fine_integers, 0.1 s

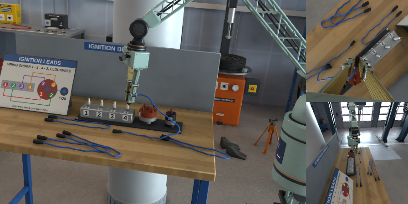R 908 82 167, 8 -1 -100, 63 -78 5, 16. Base. Camera 604 1558 692, 12 -93 -34, -99 -15 7
90757,8246,16745,29300,10376,1107,1623,0,0,0

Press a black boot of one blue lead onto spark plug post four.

91380,7884,17545,28083,11846,-698,11,11,0,1
